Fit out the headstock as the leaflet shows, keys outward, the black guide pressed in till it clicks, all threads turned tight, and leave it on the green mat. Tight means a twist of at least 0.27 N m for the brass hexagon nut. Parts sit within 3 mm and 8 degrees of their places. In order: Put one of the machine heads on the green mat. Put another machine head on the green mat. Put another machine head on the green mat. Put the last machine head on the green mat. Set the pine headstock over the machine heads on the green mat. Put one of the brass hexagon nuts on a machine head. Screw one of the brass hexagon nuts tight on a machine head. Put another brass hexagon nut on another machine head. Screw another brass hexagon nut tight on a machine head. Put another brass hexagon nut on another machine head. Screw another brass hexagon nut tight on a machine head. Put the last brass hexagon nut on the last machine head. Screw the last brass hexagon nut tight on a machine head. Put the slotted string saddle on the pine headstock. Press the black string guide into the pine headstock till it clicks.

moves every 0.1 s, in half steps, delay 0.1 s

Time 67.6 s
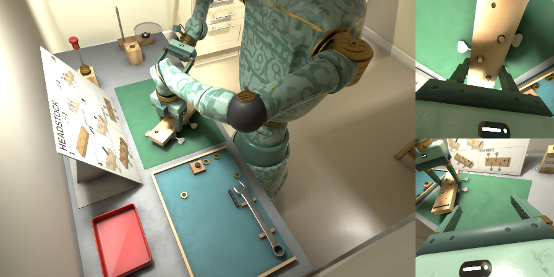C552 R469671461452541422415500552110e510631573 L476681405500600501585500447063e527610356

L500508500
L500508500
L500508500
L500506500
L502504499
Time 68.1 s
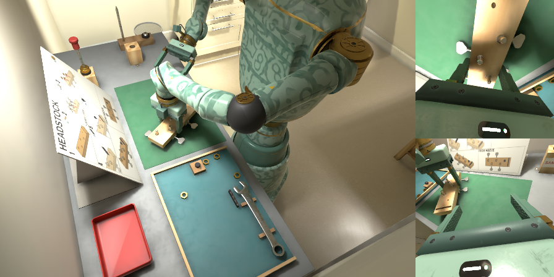C552 R469671461452541422415500552110e510631573 L475684405500600501585500447063e527612356

L502504499
L500504500
L500502500
hold
hold
R517506487498500501470 L500502500500500500513
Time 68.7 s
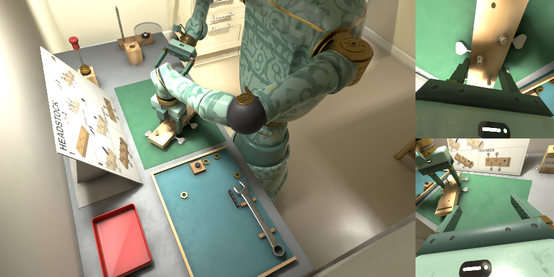C552 R469671461452541422415500552110e510631573 L475684405500600501585501447063e527612356

R536514472 L500498500
R550520462499500502500 L502474499
R556524456497500503500 L504446499500504500460
R560524455 L509436494501524498460
R562524452497500503500 L514442484503548495460e511484480
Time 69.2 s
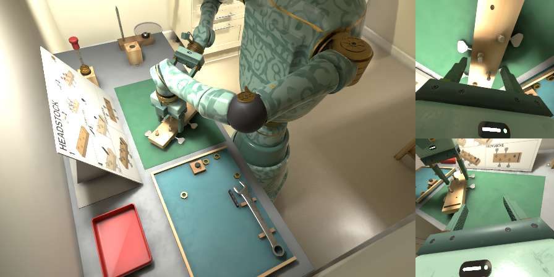C552 R478675453452539421415500552080e515645568 L475679405500600501584501446071e527609355

R560524453497498503500 L520470476507574494488
R559526451496498501500 L527494468509592494500
R553526451496500501500 L528506466509598494500
R541526452 L529506467511600493500
R515522457 L529506467513600494500
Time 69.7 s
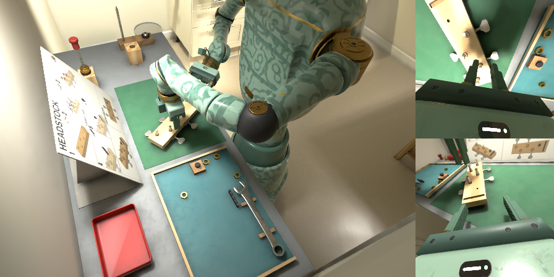C552 R493681440451535420415500552080e528663556 L481672398505600505532503405028e532611348

R494516462498498501500e500528463 L529506467514600496500
R487510475e496516476 L528506466516600498500
R493504488500500500460 L529506467518600497500
R499502498500500500460 L527506468518598499500
R501500502500500500460 L529506467521598501500e525536487
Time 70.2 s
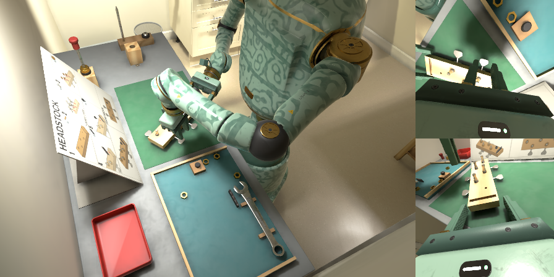C552 R494685432451534420414500552072e530669548 L488674389514599509445516418028e539619342

R501500502500500500490 L529506467523598500500e528538488
R500500500502500499490 L529506467523598502500
R500500500500500500490 L527506468526596503500
R500500500500500500500 L527506468528596503500
L526506466528594505500
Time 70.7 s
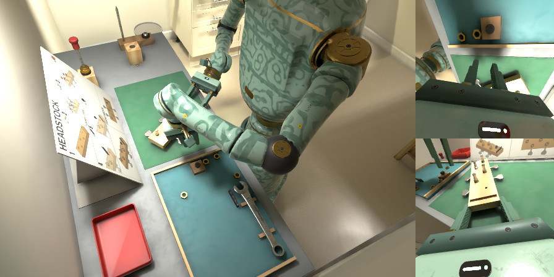C552 R494685432451534419414500552063e530669548 L495676380522597513403523496028e547627339

L527504468531594506500e524530496
L529504467533594506500e523520492
L525506470531586506500e520502489
L520504476524570506500e515492488
L514502482518546504500e510492491
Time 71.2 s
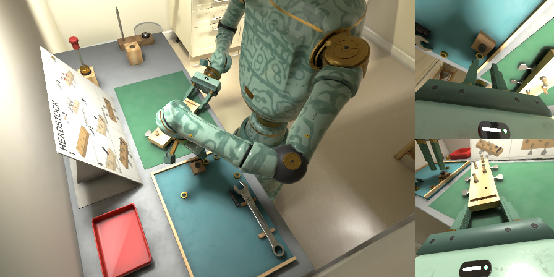C552 R494685432451534420414500552063e530669548 L502677372531594518434507575028e553632336

L508500492509524502500e505494495
hold
hold
L500500500
L500500500500500500472
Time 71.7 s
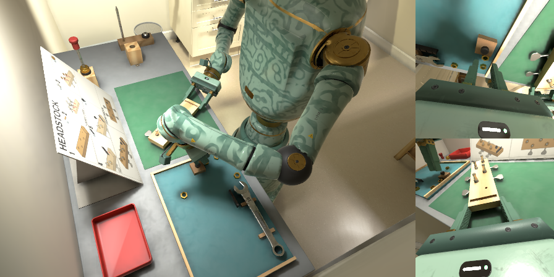C552 R494685432451534420414500552063e530669548 L504677369533593518452500588028e554631335

L502502501498500507500
L505506503493500514500
L505506503490500517500
L505506503490502515500
L505506503492500515500
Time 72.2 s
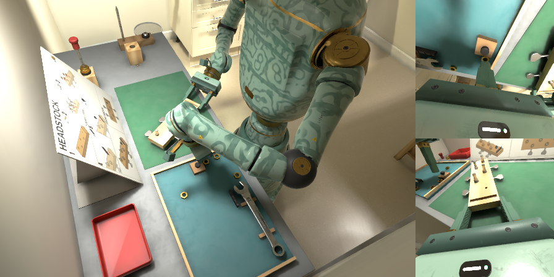C552 R494685432451534420414500552063e530669548 L505679370524596513452500588000e557633334

L507508502492500517500
L507506502492500517500
L505506503490502517500
L505506503490502517500
L505506503492502515500
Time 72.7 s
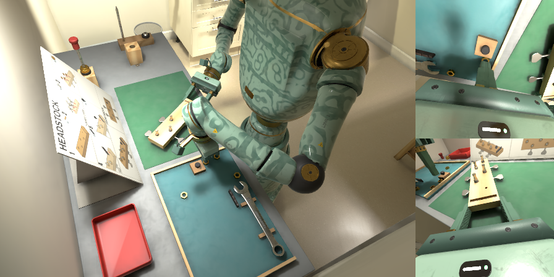C552 R494685432451534420414500552063e530669548 L506681370509599505453500588000e563637333

L505506503493500514500
L502508501496500509500
L502512499497500503500
L500512500498500501500
L501512502
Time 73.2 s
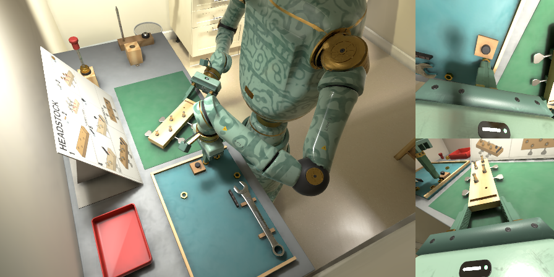C552 R494685432451534420414500552063e530669548 L507683370501600500453500588000e567641333

L502510501
L502510501
L500508500
L500506500
L500504500
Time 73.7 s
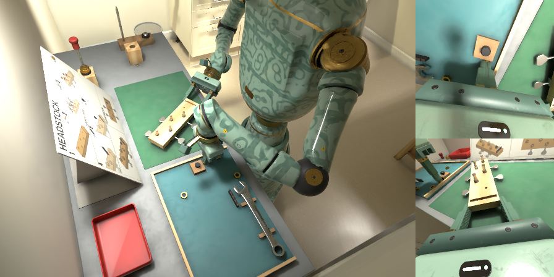C552 R494685432451534420414500552063e530669548 L507686371501600500453500588000e568642334

L500500500
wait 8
L502502499
hold
L505504497
L508504492
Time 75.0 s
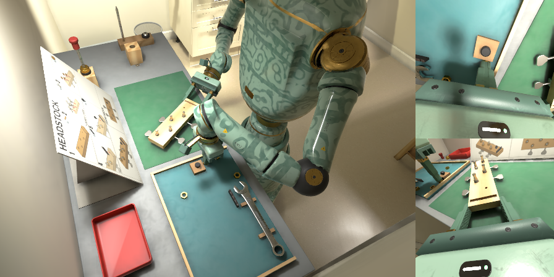C552 R494685432451534420414500552063e530669548 L507686371500600500453500588000e568643334

L511504489500500500500
L511502489
L508502492
L505502495
hold
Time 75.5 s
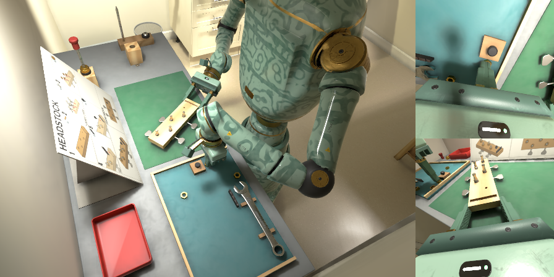C552 R494685432451534420414500552063e530669548 L509686368500600500453500588000e571642333

hold
L500484500
L499464502500500500528
L495456505500498500500
L495462505
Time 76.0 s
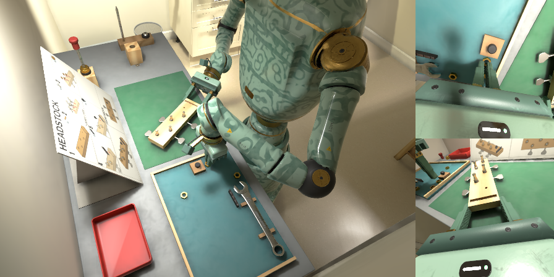C552 R494685432451534420414500552063e530669548 L509681368500600500453500588022e570640332

L497478505
hold
hold
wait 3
L499518498498498501500
L499538498
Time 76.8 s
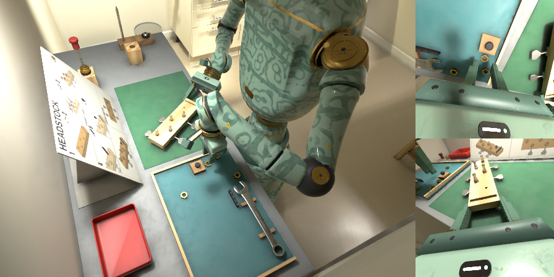C552 R494685432451534420414500552063e530669548 L508677369500600500453500588028e568636330

L500548500500498500500
L500540500
L500528500
L500512500500500500472
hold
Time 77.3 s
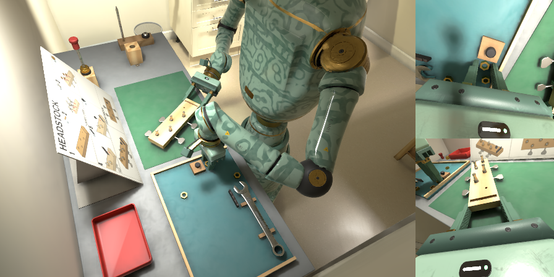C552 R494685432451534420414500552063e530669548 L508687369500600500451500587028e570642333

hold
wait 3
L502496499
L502472499
L500444500500498500500e488470487
L495422503500484500500
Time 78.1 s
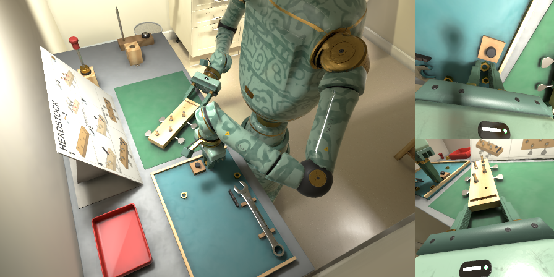C552 R494685432451534420414500552063e530669548 L508685369500600500451500587018e570641332

L488418507500468500500
L475444515500438500500
L466478519500414500500
L460494521500400500500
L462498521501398502500e460482515
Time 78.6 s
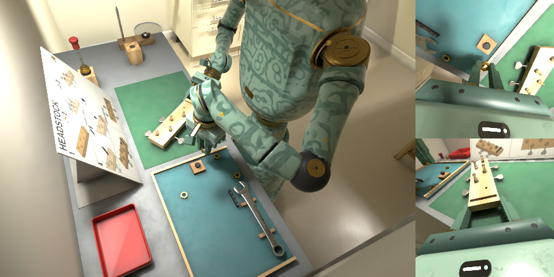C552 R494685432451534420414500552063e530669548 L505670371500600500425500567018e561629330

L462498521499398502500e463484516
L463500522501400502500e461480517
L461498523501398502500e461476517
L460498521500398500500e462478519
L462498521500398500500
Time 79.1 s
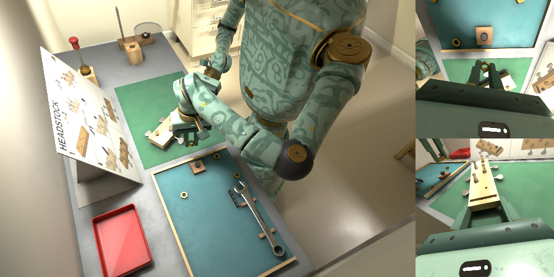C552 R494685432451534420414500552063e530669548 L493670377500600500404500471018e551623334

L462500521499398502500
L463498522499398502500
L463498522501398502500
L462498521501398502500
L462498521501400502500e468482527
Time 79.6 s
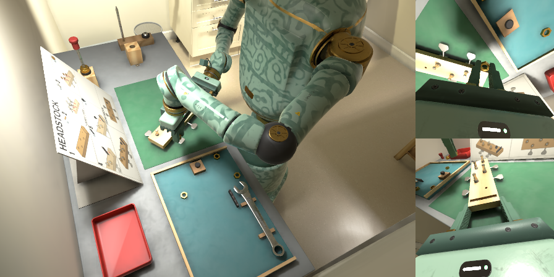C552 R494685432451534420414500552063e530669548 L483670383500600500467500406018e541616340

L462498521501398502500e468484529
L461498523499398502500
L462500521499400502500
L462498521501398502500
L462498521501400502500
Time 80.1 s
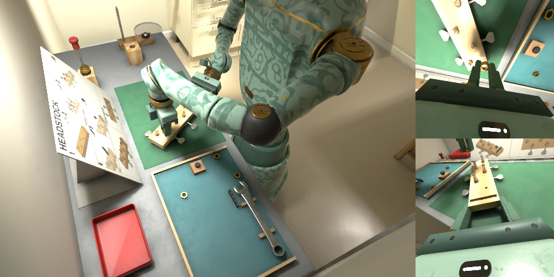C552 R494685432451534420414500552063e530669548 L473670389500600499555499417018e532610348

L464502520501408502500
L475514515499432502500
L486524508499458502500
L495518503501482502500
hold
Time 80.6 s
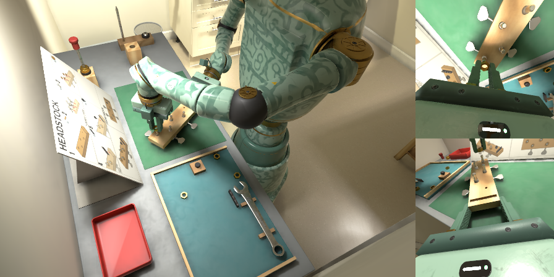C552 R494685432451534419414500552063e530669548 L465672393500600499595500470018e526608356

L502500499500500500500
hold
L501498502
L501500504
L501504504
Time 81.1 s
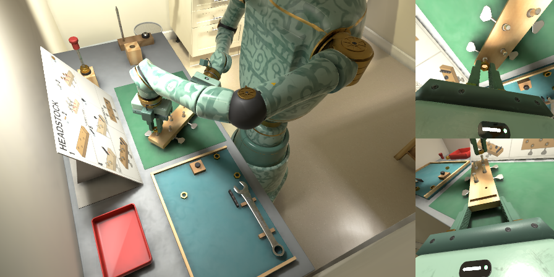C552 R494685432451534420414500552063e530669548 L465674393500600500597500475018e526608356

L503508503
L501510502
L500512500
L500510500
L500510500
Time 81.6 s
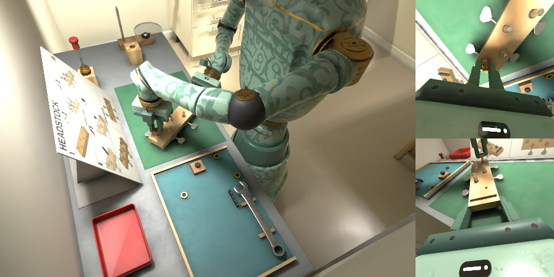C552 R494685432451534420414500552063e530669548 L465677394500600500597500475018e526610357

L502510499
L502508501
L502506501
L500506500
L500504500
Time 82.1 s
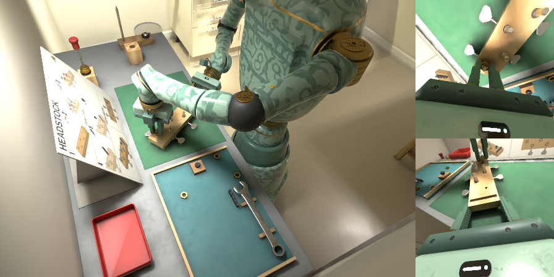C552 R494685432451534420414500552063e530669548 L465679394500600500597500475018e526611357

L500502500
L500502500
L500504500
L500500500
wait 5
L500500500500546500500
L501500502500594500500
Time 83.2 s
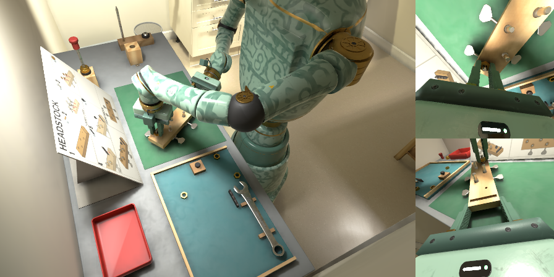C552 R494685432451534420414500552063e530669548 L465680394500600500597500475018e526611357

L501500502500614500500
L500500500499614498500
L500500500499614498500
L500500500499614498500
L500500500500616500500
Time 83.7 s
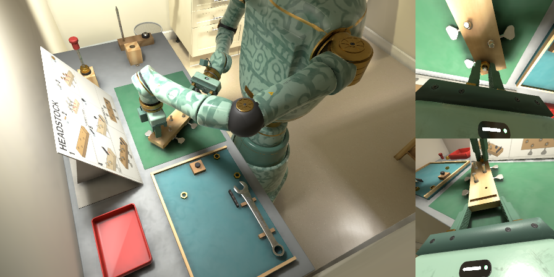C552 R493685432451534420415500552063e530669548 L465680394500600500534500406018e527617357

L500500500500616500500
L501500502500614500500
L501500502499614498500
L501500502499616498500
L501500502500616500500
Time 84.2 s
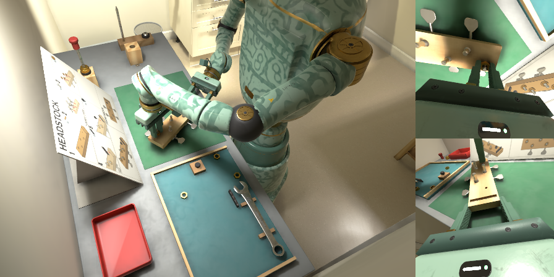C552 R493685432451534420415500552063e530669548 L465680394500600500435500424018e528622358

L501500502500616500500
L501500502500614500500
L501500502500616500500
L501500502502616499500
L501500502501616498500
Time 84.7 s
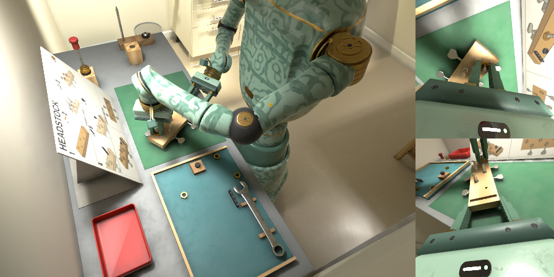C552 R494685432451534420415500552063e530669548 L465680394500600499402500519018e528626359

L501500502499616498500
L501500502500616500500
L502500501500614500500
L502500501502616499500
L501500502501616498500
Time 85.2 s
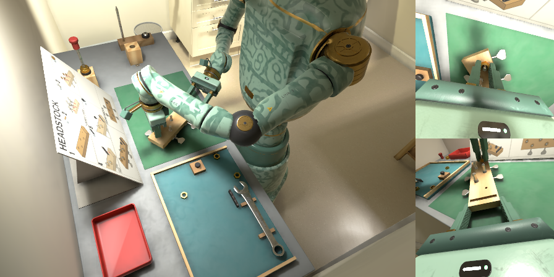C552 R494685432451534420415500552063e530669548 L465680394500600499469501595018e529630361

L501500502499616498500
L501500502500608500500
L502500501502568499500
L502500499502526499500
L500500500500504500500
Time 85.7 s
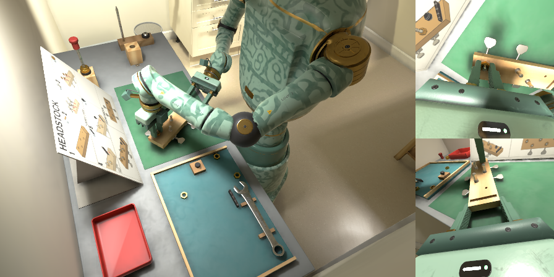C552 R494685432451534420415500552063e530669548 L465680394500600500557500582018e530634362

hold
L501500502500500500510
L501500502500500500500
L500498500500490500500
L501498498500452500500
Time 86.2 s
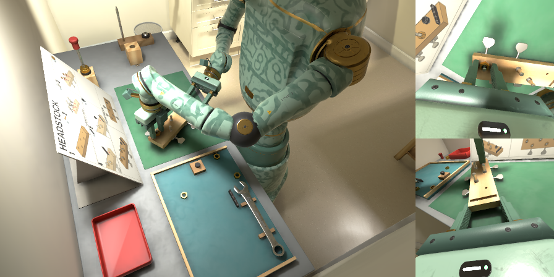C552 R494685432451534420415500552063e530669548 L465680394500600500559500581028e529634363

L502498499500412500500
L500500500501390502500
L500500500499384502500
L500498500500386500500
L500498500500386500500
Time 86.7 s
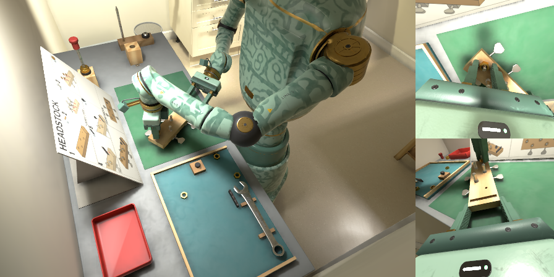C552 R494685432451534420415500552063e530669548 L465680394500600499488501599028e529631361

L502498499500386500500
L502500499501386502500
L502500499501384502500
L500498500500386500500
L500498500500388500500
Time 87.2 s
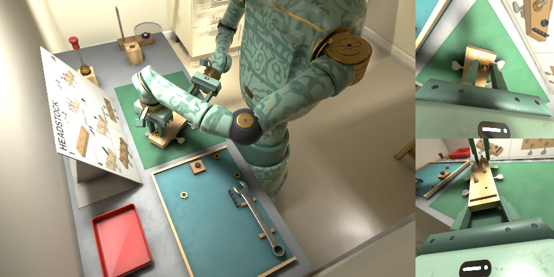C552 R494685432451534420414500552063e530669548 L465680394500600500408500538028e529627359

L500500500500386500500
L502500499500386500500
L500498500500386500500
L500498500499386502500
L500500500499386502500
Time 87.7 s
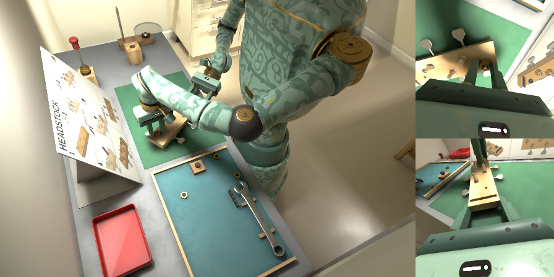C552 R494685432451534420414500552063e530669548 L465680394500600500420500440028e528622358

L502498499500386500500
L502498499502386499500
L500498500501386502500
L500500500501392502500
L500498500500432500500
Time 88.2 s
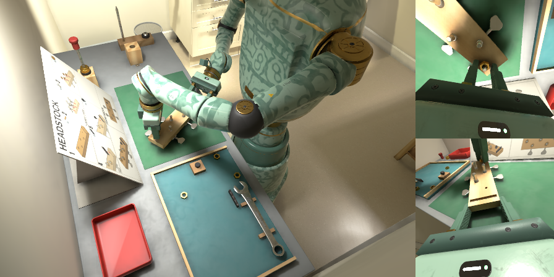C552 R494685432451534420414500552063e530669548 L465680394500600499512499401028e527617357

L502498499500474500472
hold
L500500500
hold
L500500500500510500500
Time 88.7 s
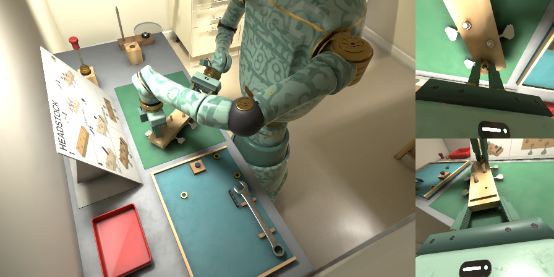C552 R494685432451534420414500552063e530669548 L465680394500600499542500409019e527616357

L500500500500548500500
L500500500500588500500
L501500502499610498500
L501500502499614498500
L501500502501614498500
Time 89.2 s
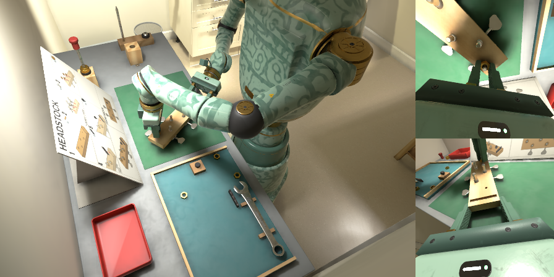C552 R494685432451534420415500552063e530669548 L465680394500600499489499401018e527618357

L500500500502616499500
L500500500500616500500
L501500502500614500500
L501500502499614498500
L501500502499614498500
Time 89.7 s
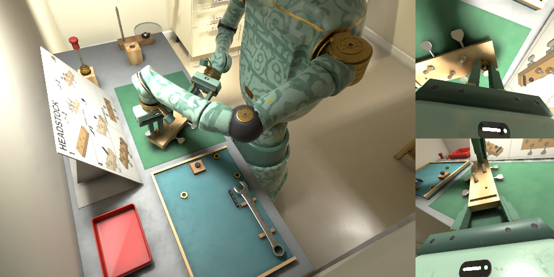C552 R493685432451534420415500552063e530669548 L465680394500600500408500460018e528623358

L502500501500616500500
L502500501502614499500
L500500500501614498500
L501500502499616498500
L501500502500616500500
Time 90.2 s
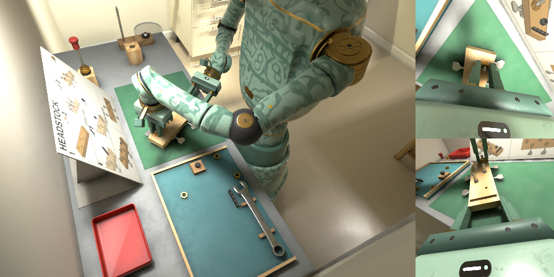C552 R494685432451534420415500552063e530669548 L465680394500600500419500559018e529628360

L501500502500614500500
L501500502500614500500
L501500502500614500500
L501500502499616498500
L500500500499606498500
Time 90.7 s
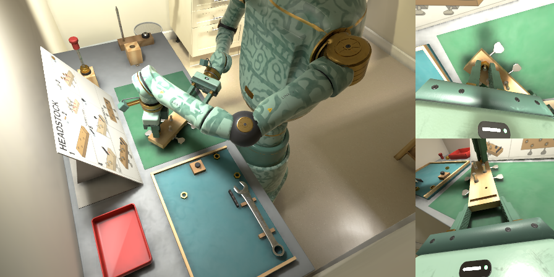C552 R494685432451534420415500552063e530669548 L465680394500600500511501599018e529631361

L500500500500566500500
L500500500500526500500
hold
hold
L500500500500500500510
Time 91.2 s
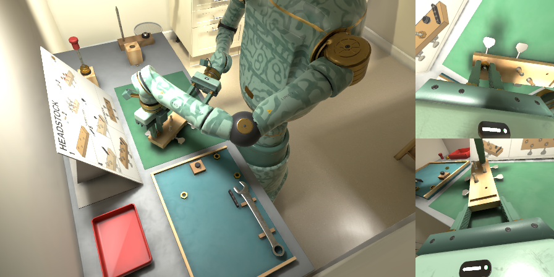C552 R494685432451534420415500552063e530669548 L465680394500600500559500581018e529633362

L500500500501492502500
L502500499501454502500
L502500499500410500500
L500498500500390500500
L500498500498384501500
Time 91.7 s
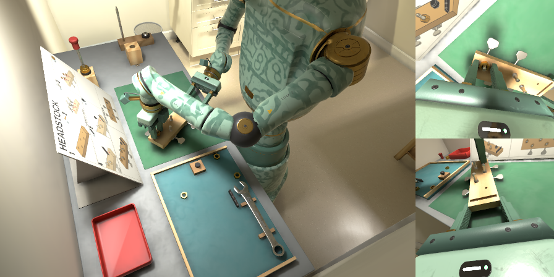C552 R494685432451534420415500552063e530669548 L465680394500600500539500592028e529632361

L502498499499386502500e499492496
L502500499501386502500
L500500500501386502500
L500498500500386500500
L500498500500386500500
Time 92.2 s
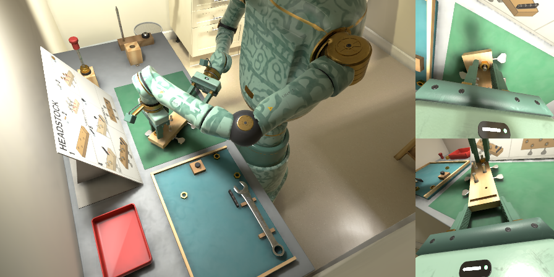C552 R494685432451534420415500552063e530669548 L465680394500600500432500573028e529629360

L502500499501384502500
L502498499501384502500
L500498500500386500500
L500498500500386500500
L500500500500386500500
